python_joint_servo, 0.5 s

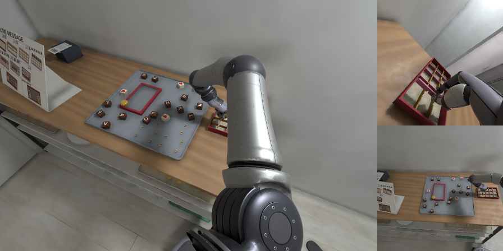R joints 117 51 6 65 -59 -86 156, 352 -517 847, -9 -5 -99, -97 -23 10, 0, tips 12 34 104, 14 45 106, 5 37 55, -8 33 49. Torso joints 760. Base. Head -46 52. Camera 103 -57 1426, 43 -44 -78, -72 -70 0
arm.servo_j([2.034, 0.884, 0.101, 1.134, -1.025, -1.504, 2.719])
arm.gripper.move(0.000)
arm.move_thumb(0.012, 0.034, 0.104)
arm.move_index(0.014, 0.045, 0.106)
arm.move_middle(0.005, 0.037, 0.055)
arm.move_ring(-0.008, 0.033, 0.049)
torso.move(0.760)
base.move(0.000, 0.000, 0.000)
head.move(-0.801, 0.900)

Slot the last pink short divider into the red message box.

arm.servo_j([1.999, 0.875, 0.109, 1.123, -1.015, -1.489, 2.727])
arm.move_thumb(0.013, 0.042, 0.103)
arm.move_index(0.015, 0.037, 0.103)
arm.move_ring(-0.008, 0.034, 0.048)
